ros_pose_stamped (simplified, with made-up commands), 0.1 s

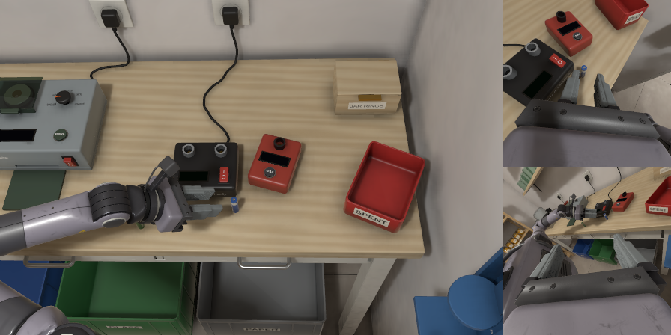R 330 -57 286, 6 95 -32, 88 -20 -43, 94. L 380 371 92, 73 -26 -63, -33 -94 0, 30. Camera 173 -31 956, 32 40 -86, 72 -69 -5
right_pose: {position: {x: 0.3298, y: -0.0571, z: 0.2855}, orientation: {x: -0.705, y: -0.401, z: -0.320, w: 0.490}}
right_gripper: {position: 0.0940}
left_pose: {position: {x: 0.3802, y: 0.3707, z: 0.0921}, orientation: {x: 0.890, y: -0.150, z: 0.424, w: 0.073}}
left_gripper: {position: 0.0300}

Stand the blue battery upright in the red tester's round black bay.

right_pose: {position: {x: 0.3295, y: -0.0571, z: 0.2856}, orientation: {x: -0.704, y: -0.401, z: -0.320, w: 0.490}}
left_pose: {position: {x: 0.3865, y: 0.3729, z: 0.0852}, orientation: {x: 0.895, y: -0.142, z: 0.418, w: 0.067}}
